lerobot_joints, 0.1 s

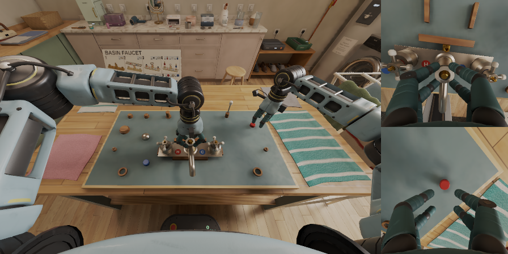R joints 81 56 -81 83 -95 90 -104, 531 -337 82, 0 1 -100, 66 -75 0, 36, tips 19 -26 131, 19 26 131, -19 26 131, -19 -26 131. L joints 105 18 -104 104 -78 78 -1, 398 -1 113, 0 0 -100, 10 -99 0, 15, tips 19 15 131, 19 -16 131, -19 -17 131, -19 17 130. Torso joints 700. Base. Head 0 51. Camera 130 -2 534, 63 0 -78, 0 -100 0
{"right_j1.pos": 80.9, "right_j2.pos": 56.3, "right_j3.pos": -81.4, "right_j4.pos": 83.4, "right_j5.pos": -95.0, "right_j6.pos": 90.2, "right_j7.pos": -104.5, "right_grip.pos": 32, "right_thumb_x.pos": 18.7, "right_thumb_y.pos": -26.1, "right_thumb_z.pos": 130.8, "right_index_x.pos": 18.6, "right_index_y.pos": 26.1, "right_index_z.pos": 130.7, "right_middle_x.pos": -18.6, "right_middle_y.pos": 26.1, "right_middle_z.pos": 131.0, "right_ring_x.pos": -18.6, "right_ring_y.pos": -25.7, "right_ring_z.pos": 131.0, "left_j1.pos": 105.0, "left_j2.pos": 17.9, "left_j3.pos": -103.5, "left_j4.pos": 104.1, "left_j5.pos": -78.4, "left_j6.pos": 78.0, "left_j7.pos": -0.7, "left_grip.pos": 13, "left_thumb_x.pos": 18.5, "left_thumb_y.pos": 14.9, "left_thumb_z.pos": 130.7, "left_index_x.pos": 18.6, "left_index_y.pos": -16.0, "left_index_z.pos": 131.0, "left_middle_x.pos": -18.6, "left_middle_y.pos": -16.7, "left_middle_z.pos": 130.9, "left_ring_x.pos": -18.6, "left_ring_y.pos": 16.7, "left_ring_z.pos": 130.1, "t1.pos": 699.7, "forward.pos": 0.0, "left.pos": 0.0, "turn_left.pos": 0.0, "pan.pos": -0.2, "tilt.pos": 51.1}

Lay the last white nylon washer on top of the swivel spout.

{"right_j1.pos": 80.9, "right_j2.pos": 56.3, "right_j3.pos": -81.4, "right_j4.pos": 83.4, "right_j5.pos": -95.0, "right_j6.pos": 90.2, "right_j7.pos": -104.5, "right_grip.pos": 32, "right_thumb_x.pos": 18.7, "right_thumb_y.pos": -26.4, "right_thumb_z.pos": 130.7, "right_index_x.pos": 18.6, "right_index_y.pos": 26.4, "right_index_z.pos": 130.6, "right_middle_x.pos": -18.6, "right_middle_y.pos": 26.2, "right_middle_z.pos": 130.9, "right_ring_x.pos": -18.6, "right_ring_y.pos": -25.8, "right_ring_z.pos": 130.9, "left_j1.pos": 104.7, "left_j2.pos": 18.0, "left_j3.pos": -103.8, "left_j4.pos": 104.3, "left_j5.pos": -78.8, "left_j6.pos": 77.7, "left_j7.pos": -0.6, "left_grip.pos": 0, "left_thumb_x.pos": 18.0, "left_thumb_y.pos": 12.2, "left_thumb_z.pos": 129.8, "left_index_x.pos": 19.6, "left_index_y.pos": -10.7, "left_index_z.pos": 129.5, "left_middle_x.pos": -17.6, "left_middle_y.pos": -9.6, "left_middle_z.pos": 128.8, "left_ring_x.pos": -17.6, "left_ring_y.pos": 10.2, "left_ring_z.pos": 127.7, "t1.pos": 699.7, "forward.pos": 0.0, "left.pos": 0.1, "turn_left.pos": 0.0, "pan.pos": -0.3, "tilt.pos": 51.1}
